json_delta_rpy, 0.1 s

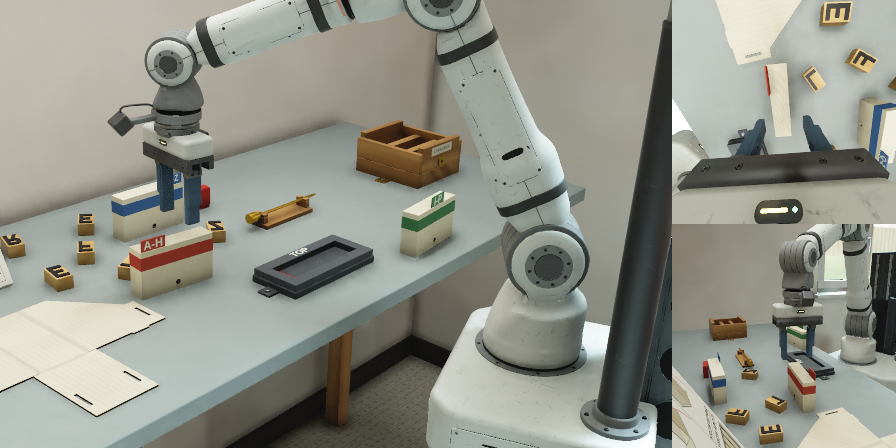R 572 142 117, -1 -1 -100, 89 -45 0, 54. Camera -70 1293 643, 30 -87 -38, -94 -34 4

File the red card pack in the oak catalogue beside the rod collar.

{"arm": {"position": {"x": 0.2, "y": 1.7, "z": -0.3}}}
